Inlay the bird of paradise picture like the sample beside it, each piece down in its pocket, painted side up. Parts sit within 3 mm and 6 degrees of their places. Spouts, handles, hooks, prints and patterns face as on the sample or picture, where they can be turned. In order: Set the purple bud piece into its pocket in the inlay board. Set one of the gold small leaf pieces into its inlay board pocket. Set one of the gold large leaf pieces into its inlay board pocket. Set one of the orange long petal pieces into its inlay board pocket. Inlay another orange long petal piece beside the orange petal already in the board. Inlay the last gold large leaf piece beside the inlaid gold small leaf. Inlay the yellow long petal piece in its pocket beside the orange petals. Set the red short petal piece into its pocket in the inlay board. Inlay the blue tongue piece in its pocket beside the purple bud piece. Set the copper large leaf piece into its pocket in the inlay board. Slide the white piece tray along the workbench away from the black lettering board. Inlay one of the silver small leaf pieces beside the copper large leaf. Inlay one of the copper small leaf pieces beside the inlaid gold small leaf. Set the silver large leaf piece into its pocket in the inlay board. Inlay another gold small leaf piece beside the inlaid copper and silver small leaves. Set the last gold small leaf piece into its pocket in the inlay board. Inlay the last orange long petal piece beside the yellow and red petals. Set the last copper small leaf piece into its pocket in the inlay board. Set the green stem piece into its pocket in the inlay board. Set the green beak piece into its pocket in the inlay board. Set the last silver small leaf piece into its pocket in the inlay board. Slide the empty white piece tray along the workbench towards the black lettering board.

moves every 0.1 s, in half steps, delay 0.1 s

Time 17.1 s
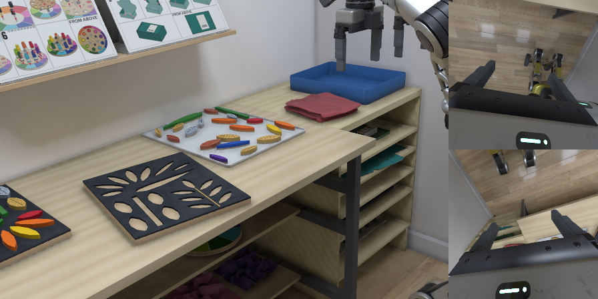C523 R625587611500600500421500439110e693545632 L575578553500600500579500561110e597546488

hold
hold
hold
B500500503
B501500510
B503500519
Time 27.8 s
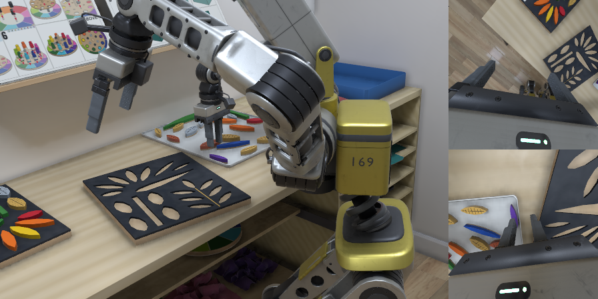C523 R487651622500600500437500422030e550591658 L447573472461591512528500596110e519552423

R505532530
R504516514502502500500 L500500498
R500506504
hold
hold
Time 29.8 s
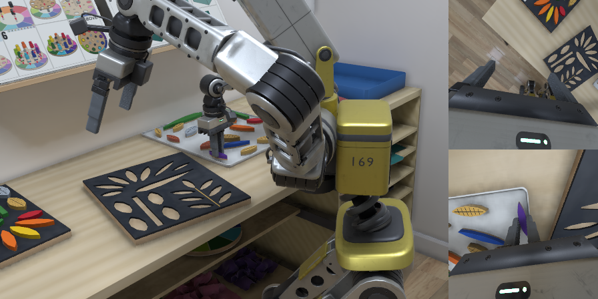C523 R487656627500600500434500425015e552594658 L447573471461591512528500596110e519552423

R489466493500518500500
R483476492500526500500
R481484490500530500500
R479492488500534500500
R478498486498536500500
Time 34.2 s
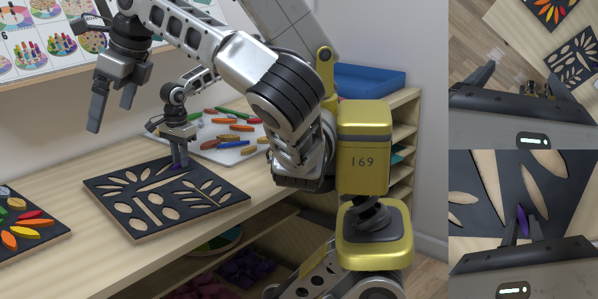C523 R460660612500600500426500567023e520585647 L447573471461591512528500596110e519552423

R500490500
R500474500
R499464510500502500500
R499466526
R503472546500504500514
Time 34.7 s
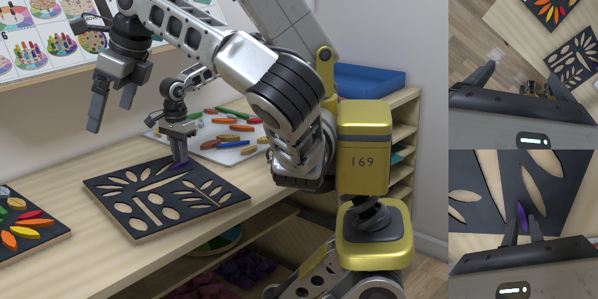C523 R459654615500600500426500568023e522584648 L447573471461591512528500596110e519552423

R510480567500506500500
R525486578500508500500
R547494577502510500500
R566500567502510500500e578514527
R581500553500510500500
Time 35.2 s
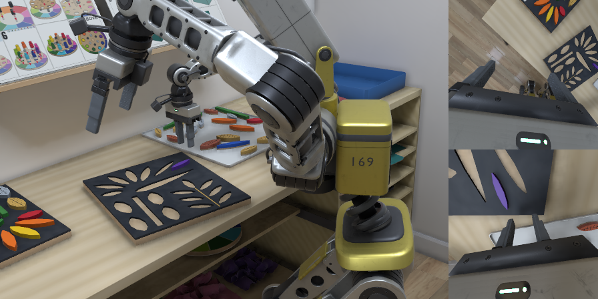C523 R467650632500600500431500573037e538587655 L447573471461591512528500596110e519552423

R589500538500508500500
R594500525500508498500
R596502515500506498500
R598506509500506500500
R595514505500506500500
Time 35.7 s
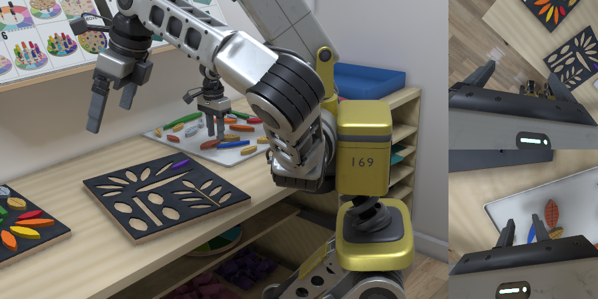C523 R492651640499600500437500577037e565600658 L447573471461591512528500596110e519552423

R587518500500504498500
R570524498500504498500
R550528498
R530524499
R512512499
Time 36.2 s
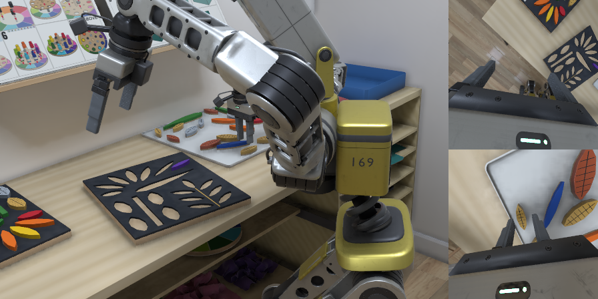C523 R511657640499600500439500580037e582612654 L447573471461591512528500596110e519552423

hold
hold
R500514500
R500526500
R500526500
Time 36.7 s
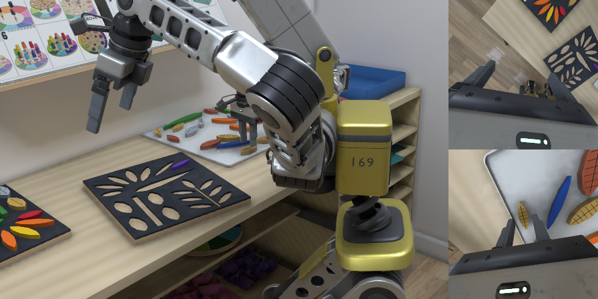C523 R512659640500600500439500580037e583612654 L447573471461591512528500596110e519552423

R500520500502500500500
R500512500
hold
hold
R500498500500500500475
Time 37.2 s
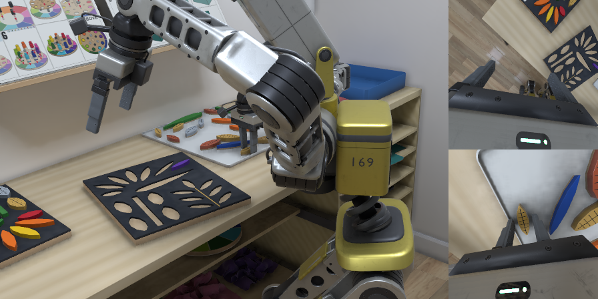C523 R512663640500600500439500580037e583611654 L447573471461591512528500596110e519552423

hold
R500500500
hold
R500498500
R500486500
R496472498
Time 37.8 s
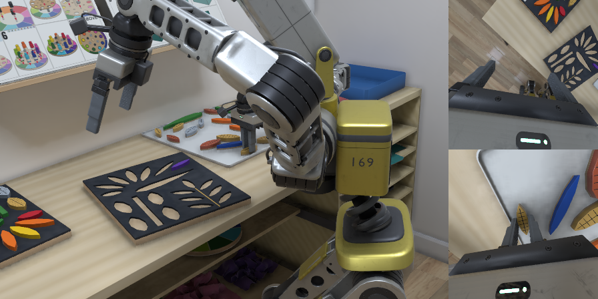C523 R512662640500600500439500580021e583611654 L447573471461591512528500596110e519552423

R483468492500502500500
R466472484500506500500
R448478466500508500500
R436484449498510500500
R434492433498514500500
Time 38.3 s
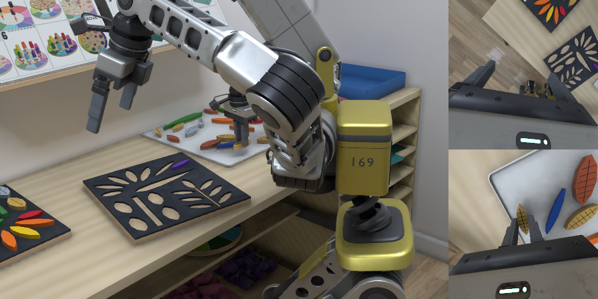C523 R503655635500600501443500582021e569603658 L447573471461591512528500596110e519552423

R436498421500516500500e396440506
R436500417500516500500e389438495
R434500417498518502500e391442484
R434500417498520502500e392452474
R436500415500520500500e389462464
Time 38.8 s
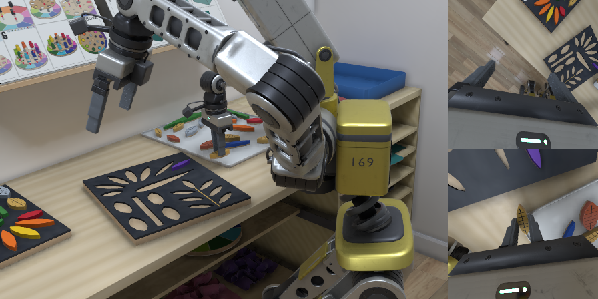C523 R484655611500600500459500591021e539587655 L447573471461591512528500596110e519552423

R439500410500520500500
R445500410498522502500
R453500407498524502500
R461500404498524500500
R472500399500526500500e424480432
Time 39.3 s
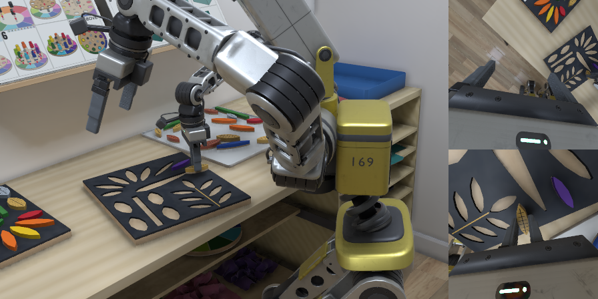C523 R471655588500600500476500597021e512581641 L447573471461591512528500596110e519552423

R482500399500528502500e433478429
R497498406500526502500
R508500416498524500500
R513502438498520500500
R512502460500514500500
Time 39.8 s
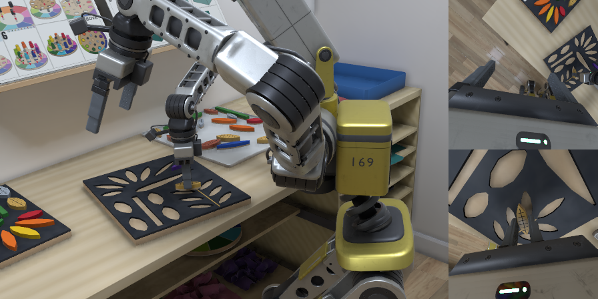C523 R469655563500600500500500600021e498577624 L447573471461591512528500596110e519552423

R508502481
hold
R500500500
hold
hold
R500508500
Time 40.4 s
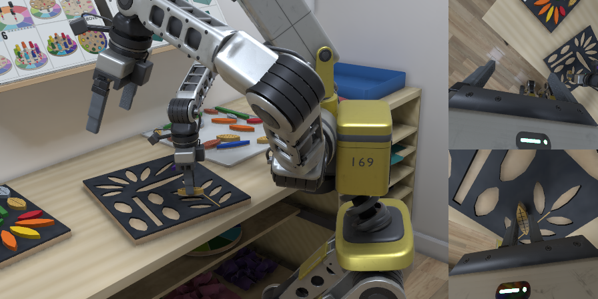C523 R470655560500600500504500600021e497577622 L447573471461591512528500596110e519552423

R500516502
R500518502
R500514500
R500512498
R500510500
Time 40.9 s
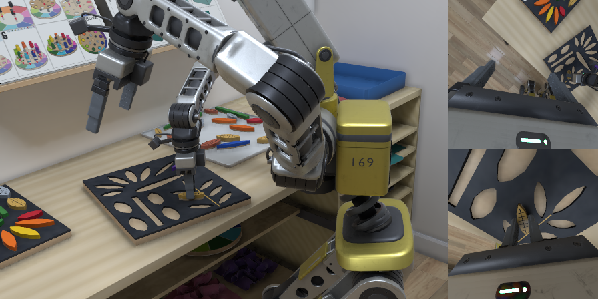C523 R470659560500600500504500600021e496579622 L447573471461591512528500596110e519552423

R500506500
hold
hold
R500504500500500500510
R500504500500500500508
R500502500
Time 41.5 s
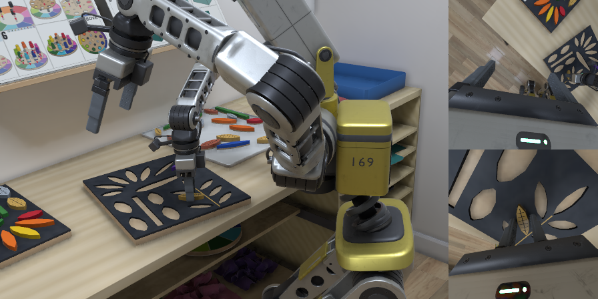C523 R470660560500600500504500600029e496580622 L447573471461591512528500596110e519552423

hold
R500490502
R500474502
R501464510
R503464526500498500500
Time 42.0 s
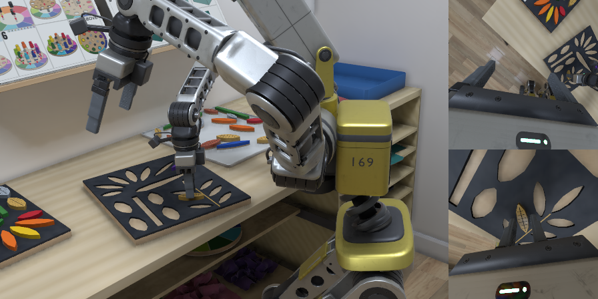C523 R470655561500600500504500600029e497577623 L447573471461591512528500596110e519552423

R510472549500496500514
R514480573500496500500
R518488588500496500500e564500569
R521494598500494500500e572506568
R528498601500494498500e580514569
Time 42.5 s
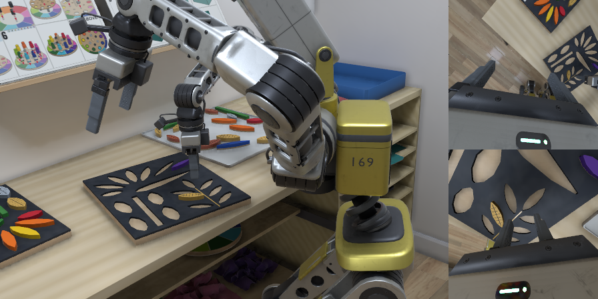C523 R475650583500600500499500600043e512577639 L447573471461591512528500596110e519552423

R532500601500494498500
R536502599502494500500
R540500598502494500500
R543500598500494500500
R547500595500494500500
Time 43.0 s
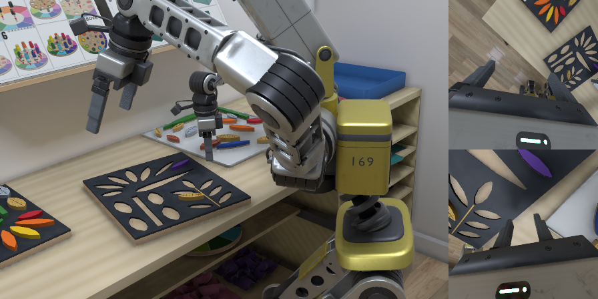C523 R484650608500600499494501600043e538586655 L447573471461591512528500596110e519552423

R551500593502494500500
R557500590502492500500
R558500588502492500500
R562500585502494498500
R564500583502494498500
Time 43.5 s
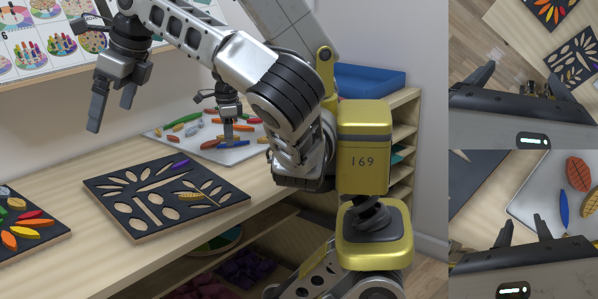C523 R500651632500600500487500599043e567601658 L447573471461591512528500596110e519551423

R568500583502494500500e584568476
R571502578500494500500e581566471
R575508574500494500500e576544465
R575512570502496498500e573516465
R570518564502496500500e568496464
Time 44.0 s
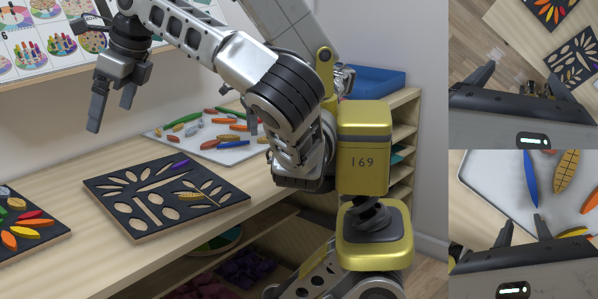C523 R521653654500600499482501598043e590614650 L447573471461591512528500596110e519552423

R558524552502496500500e553490470
R542530535
R524526519500498498500
R509512509
hold
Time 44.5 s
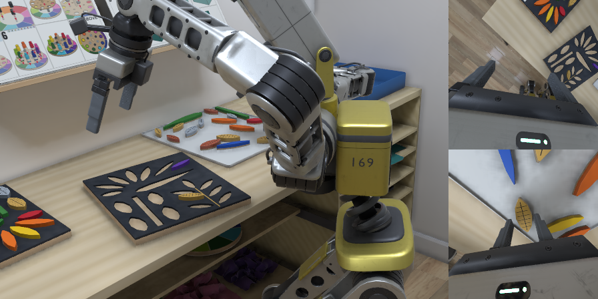C523 R529658661500600499479501598043e599613645 L447572471461591512528500596110e519552423

hold
R500500500
R500508500
R500520500
R500526500
R500524500500500502500
